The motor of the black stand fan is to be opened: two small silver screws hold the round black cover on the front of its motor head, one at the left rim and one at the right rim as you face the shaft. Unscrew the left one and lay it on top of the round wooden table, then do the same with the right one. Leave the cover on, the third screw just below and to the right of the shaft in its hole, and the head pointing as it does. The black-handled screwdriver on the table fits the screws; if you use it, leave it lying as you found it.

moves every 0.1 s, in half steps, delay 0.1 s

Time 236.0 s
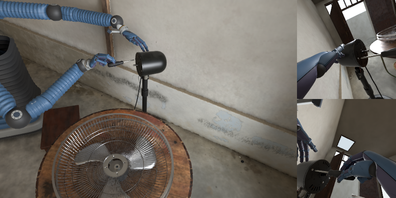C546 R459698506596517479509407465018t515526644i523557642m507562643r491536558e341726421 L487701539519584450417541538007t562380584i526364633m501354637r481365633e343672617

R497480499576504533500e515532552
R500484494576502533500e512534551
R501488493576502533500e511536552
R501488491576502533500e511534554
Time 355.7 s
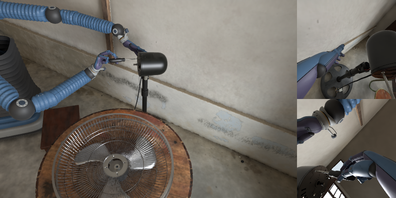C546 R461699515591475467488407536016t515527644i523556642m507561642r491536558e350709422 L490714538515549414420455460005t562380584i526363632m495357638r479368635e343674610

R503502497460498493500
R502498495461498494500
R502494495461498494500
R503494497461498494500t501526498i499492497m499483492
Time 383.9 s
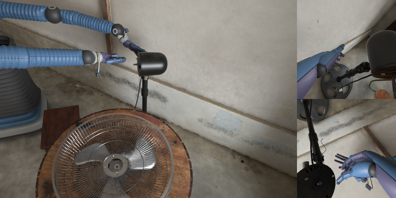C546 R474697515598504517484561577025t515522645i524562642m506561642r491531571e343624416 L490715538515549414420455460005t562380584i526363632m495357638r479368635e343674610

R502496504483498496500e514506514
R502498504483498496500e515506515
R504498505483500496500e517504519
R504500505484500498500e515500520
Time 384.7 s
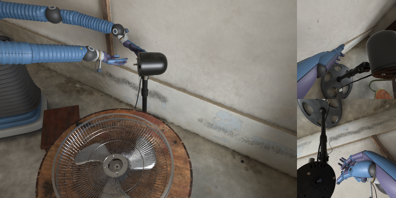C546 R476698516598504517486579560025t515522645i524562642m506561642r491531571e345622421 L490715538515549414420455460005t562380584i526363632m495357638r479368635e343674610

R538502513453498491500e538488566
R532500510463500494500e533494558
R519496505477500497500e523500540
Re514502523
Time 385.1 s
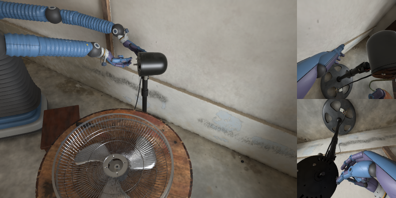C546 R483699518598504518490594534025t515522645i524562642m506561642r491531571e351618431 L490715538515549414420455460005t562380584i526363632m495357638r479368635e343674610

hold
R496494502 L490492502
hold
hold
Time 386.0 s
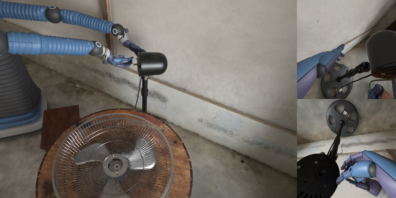C546 R484699518598505517490595530025t515522645i524562642m506561642r491531571e351618433 L490715538515549414420455460005t562380584i526363632m495357638r479368635e343673611

R497494499
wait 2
R496496502
hold
Rt502512499i499508500m500507500
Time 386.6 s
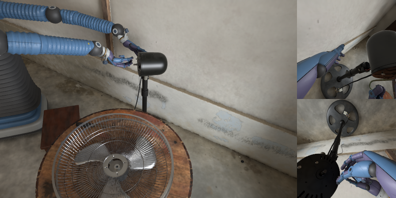C546 R484699518598505517490595530025t515522645i524562642m506561642r491531571e351617433 L490715538515549414420455460005t562380584i526363632m495357638r479368635e343674610

Rt503522499
Rt503523499i499508500m500507500
Rt502517498i500504500m500506500
Rt501508499m500504500
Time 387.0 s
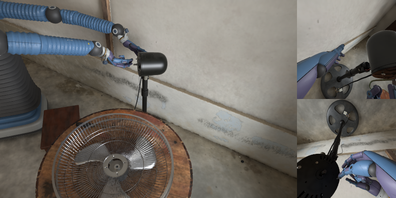C546 R484699518598505517490595530013t518541644i523570642m506568642r491531571e351618433 L490715538515549414420455460005t562380584i526363632m495357638r479368635e343674610

hold
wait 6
R497496503
hold
hold
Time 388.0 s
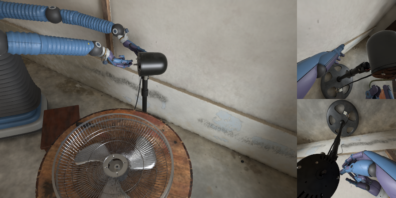C546 R484699518598505517490595530008t519549643i523572642m506572642r491531571e351618433 L490715538515549414420455460005t562380584i526363632m495357638r479368635e343674610

hold
R503486503501502497500
R508476503500502496500e511522500
R513472505500502496500e511530495
R517472504500500496500e514534497
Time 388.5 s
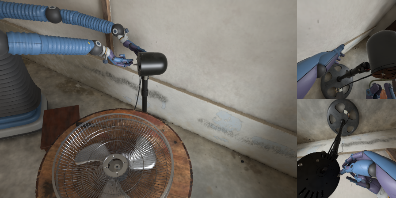C546 R485697518599503517492595530008t519549643i523572642m506572642r491531571e352619432 L490715538515549414420455460005t562380584i526363632m495357638r479368635e343673610

R519480505500500496500e516532502 L492494501
R517490504e516526508
Re516518513
R501496502
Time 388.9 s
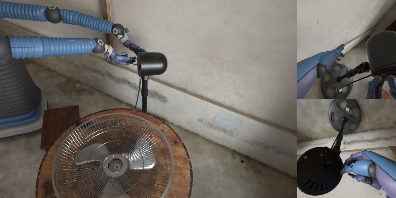C546 R490694519599501516494595530008t519549643i523572642m506572642r491531571e353624431 L490714538515549414420455460005t562380584i526363632m495357638r479368635e343673610

hold
hold
hold
hold
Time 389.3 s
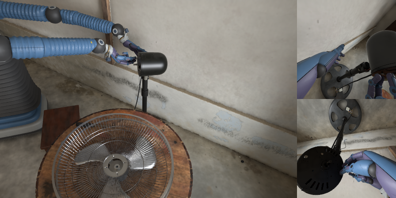C546 R490694519599501516494595530008t519549643i523572642m506572642r491531571e353624431 L490714538515549414420455460005t562380584i526363632m495357638r479368635e343673610

hold
L490494502
hold
hold
R492496501e506516500
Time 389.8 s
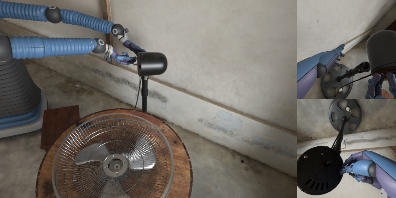C546 R490694519599501516494595530008t519549643i523572642m506572642r491531571e353624431 L489715538515549414420455460005t562380584i526363632m495357638r479368635e343673611

R488496498e505524491
R490488496e502522488
R492476492e501514491
Re501508497
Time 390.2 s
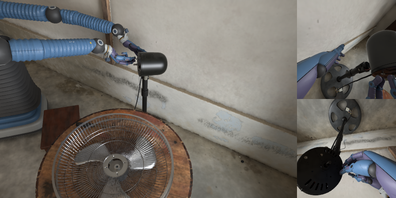C546 R489693519599501516494595530008t519549643i523572642m506572642r491531571e353626428 L490715538515549414420455460005t562380584i526363632m495357638r479368635e343673611

R496488502
hold
hold
hold
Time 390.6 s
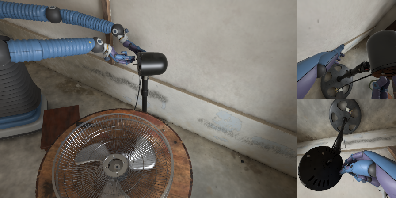C546 R488692518599501516494595530008t519549643i523572642m506572642r491531571e352627427 L489715538515549414420455460005t562380584i526363632m495357638r479368635e343674611

Rt502512497i499510500m500508500
hold
Ri500510500m500508500
Ri500505500
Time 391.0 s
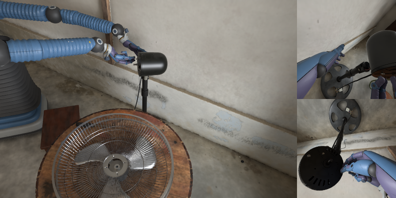C546 R488691518599501516494595530006t520557641i523579642m506578642r491531571e352627427 L489715538515549414420455460005t562380584i526363632m495357638r479368635e343673611

hold
hold
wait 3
R501496502e512516508
R505496502e513524505
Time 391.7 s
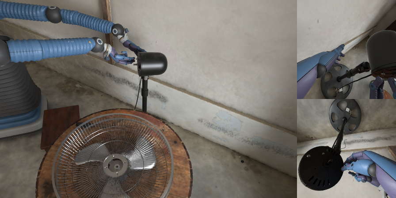C546 R488691518599501516494595530007t521561640i523584642m506582642r491531571e352627427 L490715538515549414420455460005t562380584i526363632m495357638r479368635e343673611

R508496503e513526505
R508496503e513526505
R507496501e513526505
R504494500e510522504
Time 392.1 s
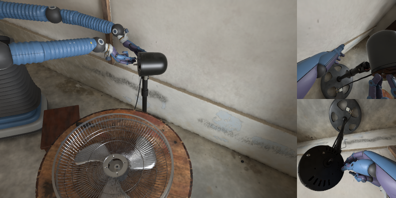C546 R490692519599501516494595530007t521561640i523584642m506582642r491531571e353630427 L490715538515549414420455460005t562380584i526363632m495357638r479368635e343674611

Re509516505
hold
hold
hold
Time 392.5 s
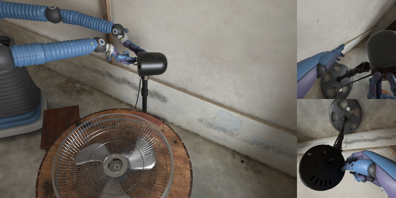C546 R491691518599501516494595530007t521561640i523584642m506582642r491531571e354632426 L490715538515549414420455460005t562380584i526363632m495357638r479368635e343673611

hold
hold
hold
R499496503e509516505
Re510524502
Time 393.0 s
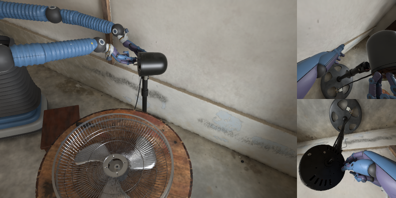C546 R491691519599501516494595530007t521561640i523584642m506582642r491531571e354632426 L490715538515549414420455460005t562380584i526363632m495357638r479368635e343673611

R501498502e510526502
Re510526502
hold
Rt500501500i501501500
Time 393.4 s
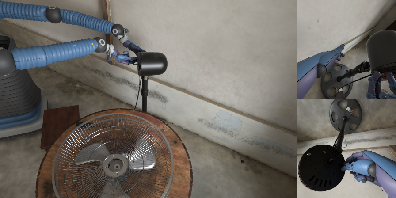C546 R492692519599501516494595530007t521561640i523584642m506582642r491531571e354636425 L490715538515549414420455460005t562380584i526363632m495357638r479368635e343674611

Rt500500501i501501501
Rt500501500
hold
Ri499501500
Rt501502499i499501499
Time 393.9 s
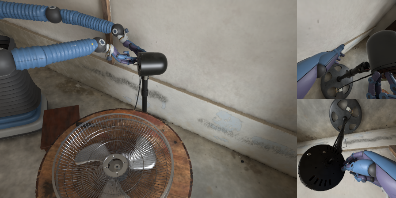C546 R492692519599501516494595530007t521561640i523584643m506582642r491531571e354637425 L489715538515549414420455460005t562380584i526363632m495357638r479368635e343673611

Rt501504499
Rt501505498
R496494502t501506498
R496492502t501508497i501500501e509516505
R498492501501500502500t501506497e506524500
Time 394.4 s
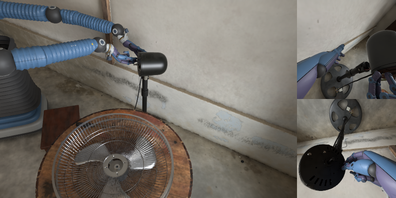C546 R492691519599501516494595530004t522564639i522585642m506582642r491531571e354637425 L489715538515549414420455460005t562380584i526363632m495357638r479368635e343673611

R500494500500498506500t501505498e509518505
R501494502499498507500t500502499i500499500e508510508
R502490504497498508500t499496501
R502492504498496510500t498492503i499498499
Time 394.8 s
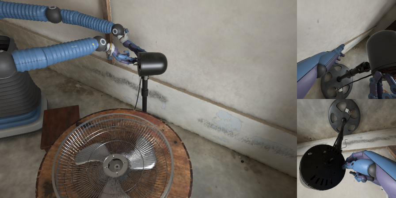C546 R492691518598505517490595530001t523567638i523585643m506582642r491531571e354639424 L490714538515549414420455460005t562380584i526363632m495357638r479368635e343674611

R501494502499496509500t497487504i500499499
R500494500500498506500t498489504
Rt500499500i500501500
Rt501505499
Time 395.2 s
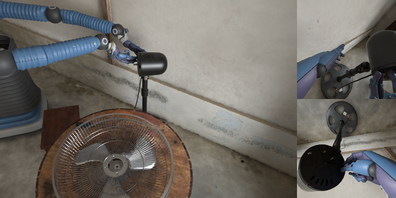C546 R493691519598511519484594529011t520557642i523584642m506582642r491531571e355637426 L490715538515549414420455460005t562380584i526363632m495357638r479368635e343673611

Rt501509497
Rt501505498
Rt500501500
Rt500498501
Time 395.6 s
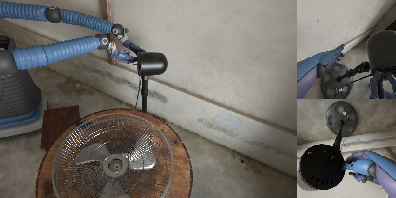C546 R493691519598511519484594529005t521563639i523584642m506582642r491531571e355637426 L490715538515549414420455460005t562380584i526363632m495357638r479368635e343673611

hold
hold
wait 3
R498494501
hold
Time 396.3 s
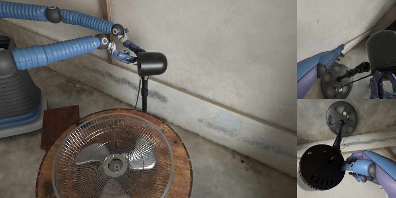C546 R493691519598511519484594529006t521562640i523584642m506582642r491531571e355637426 L490715538515549414420455460005t562380584i526363632m495357638r479368635e343673611

hold
Ri500499501
hold
hold
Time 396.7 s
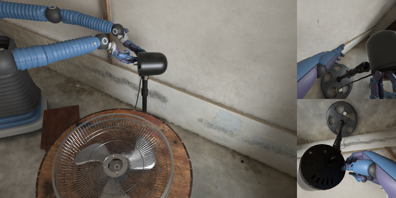C546 R493691519598511519484594529007t521562640i523585642m506582642r491531571e355637426 L490715538515549414420455460005t562380584i526363632m495357638r479368635e343673611

R499496503
Ri500498500
Rt500502499i500496499m500498500
Ri500495499
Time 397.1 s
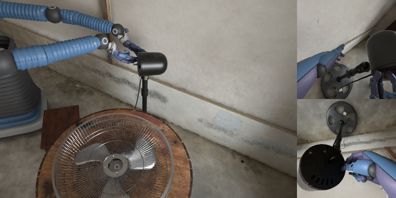C546 R493691519598511519484594529006t521562640i523585643m506582642r491531571e355637426 L490715538515549414420455460005t562380584i526363632m495357638r479368635e343673611

R498494501i500494498
Ri499495499
Rm499499500
Ri498497501m499498501
hold
Ri498498502
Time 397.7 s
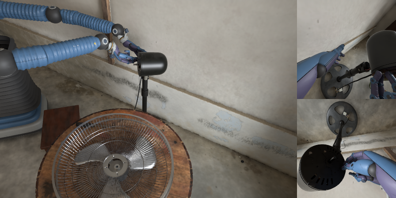C546 R493691518598511519484594529003t521564639i523583642m506580642r491531571e355637426 L490715538515549414420455460005t562380584i526363632m495357638r479368635e343673611

hold
Ri499497500m501498499
Ri500497499m501500499
Ri501499498m501501499
Ri502499498m501503499
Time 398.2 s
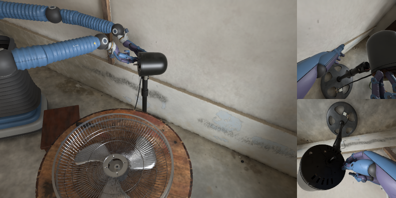C546 R493691518598511519483594529002t521564639i522584643m506579642r491531571e355637426 L490715538515549414420455460005t562380584i526363632m495357638r479368635e343673611

Rm500503500
R498496501499498503500i500497499m500503501
R499494503498498505500i499496500m499500501
R499494503498498505500i497496501m500498500
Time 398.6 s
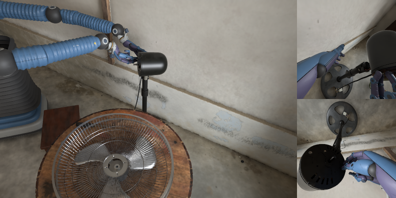C546 R493691519597512520483594528004t521564639i524584641m506582642r491531571e355637426 L490715538515549414420455460005t562380584i526363632m495357638r479368635e343673611

R501494502499498507500i497495502m499497500
R501492502500498506500i496495502m500496500
R501492502500498506500i497496501m500498500
R502492504500498504500i498497500m501500500
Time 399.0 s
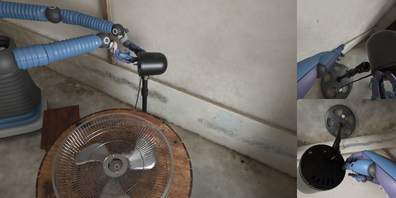C546 R493691519596517521478594527002t521564639i522582643m506579642r491531571e355637427 L490715538515549414420455460005t562380584i526363632m495357638r479368635e343673611

R502492504500498504500i500498498m501502500
R500492504499498503500i502501498m501503500
R499492503i504502498m500503500
Rt500498501i504501499
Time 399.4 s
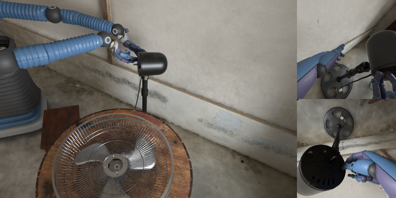C546 R494691519595521522474593526003t521564639i522583642m506580642r491531571e356637428 L490715538515549414420455460005t562380584i526363632m495357638r479368635e343673611

Ri503499499m499499500
Rt499498501i500498501
R499496503t500501500i498499501m500498500
Rt500503499i497500501
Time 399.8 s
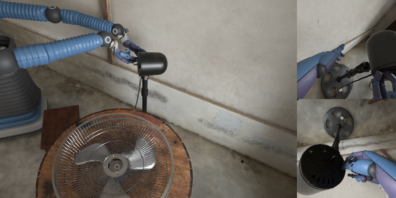C546 R494691519595521522474593526002t522565639i526583642m506581642r491531571e356637428 L490715538515549414420455460005t562380584i526363632m495357638r479368635e343673611

Rt501505498i497499500
Rt501506497i496498500
Rt501509496i496497500
Rt501509495i497496500
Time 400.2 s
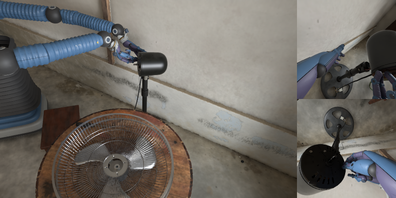C546 R494691519595521522474593526000t522567638i522584642m506580642r491531571e356637428 L490715538515549414420455460005t562380584i526363632m495357638r479368635e343673611

Rt501508496i499494500
R497494503t500504498i502493500
Rt498494503i504492500
Rt497486506
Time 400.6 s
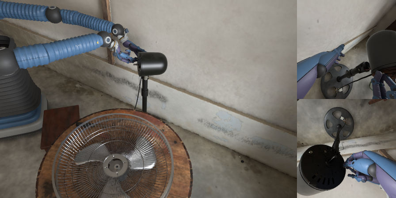C546 R494691519595521522474593526000t524574635i522582643m506580642r491531571e356637428 L490715538515549414420455460005t562380584i526363632m495357638r479368635e343673611

Rt496480508i502495499
hold
R499494503t500505498i497506499
Rt501511496i497510500
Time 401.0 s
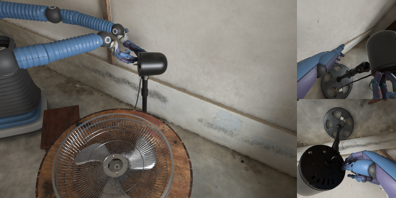C546 R493691519595521522473593526001t521563640i526578642m506580642r491531571e356637428 L489715538515549414420455460005t562380584i526363632m495357638r479368635e343673611

Rt502512495i496511500
Rt502510495i496508500
Rt501505497i499500500
Ri501495500m499498500
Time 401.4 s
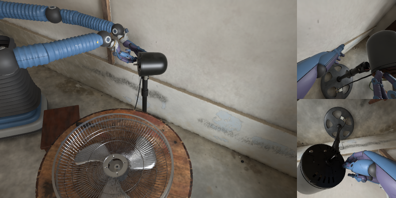C546 R494690519595521522474593526000t524574636i521591642m506580642r491531571e356637428 L489714538515549414420455460005t562380584i526363632m495357638r479368635e343673611

Rt500503498i502493500m500499500
Rt500505497
Rt500506497i501497500m501501500
Rt499504498
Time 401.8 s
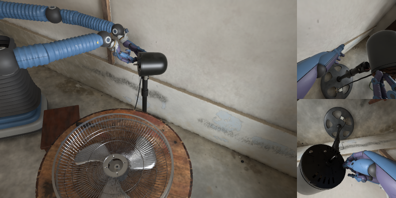C546 R494691519595521522474593526000t524573635i522585642m506580642r491531571e356637428 L490715538515549414420455460005t562380584i526363632m495357638r479368635e343673611

Rt498499501
Rt497493503
Rt497488505m500500501
Rt497486506
